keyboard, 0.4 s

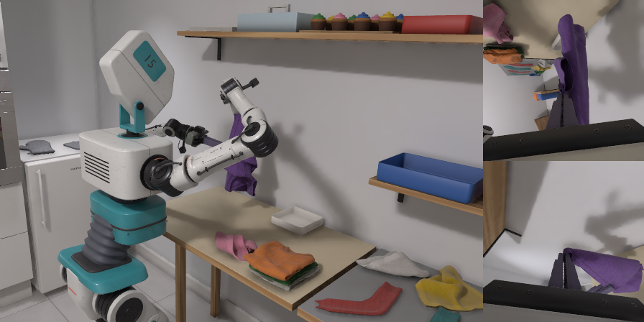R -8 225 1607, 7 30 95, 34 89 -30, 4. L -37 415 1605, 94 25 -25, 26 0 97, 3. Base. Camera 1514, 1 28 96, 100 -4 0

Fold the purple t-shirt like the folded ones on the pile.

R> a2 f5 s3 k2 e1 j4 x1 L> a18 r1 w11 i2 e6 j1 x3
